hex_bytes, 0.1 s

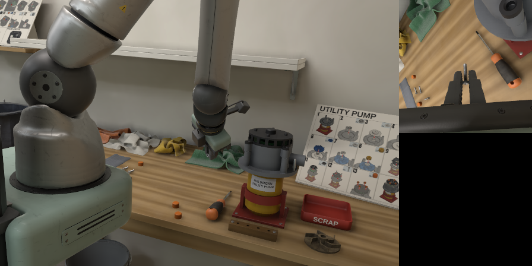R 49 276 862, 8 77 64, 54 50 -67, 10. Base. Camera 448, 2 25 97, 100 -7 0

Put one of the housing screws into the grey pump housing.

8397F577B7F67CD8D9FED800800800
